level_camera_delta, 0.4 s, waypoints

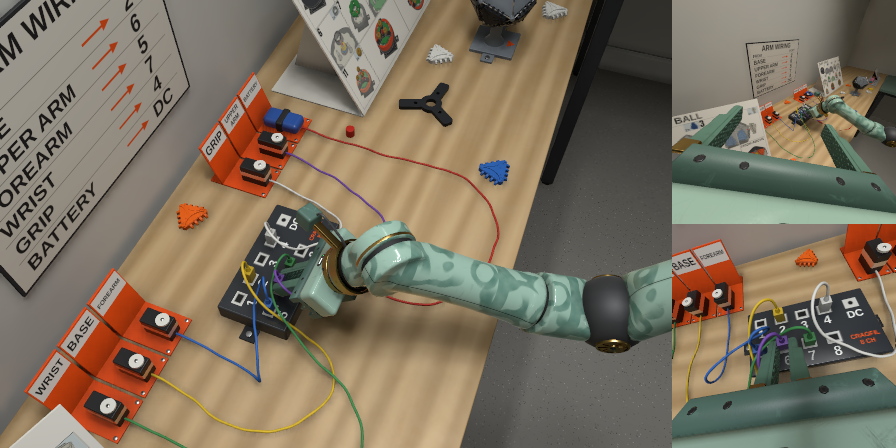R -99 768 446, -66 70 27, 39 1 92, 14. L -81 422 -37, -32 24 92, 94 18 29, 110. Base. Camera 826, -3 82 58, 100 4 0

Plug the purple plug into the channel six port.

R500516500501500499486 L500500500500500500500 B500500501
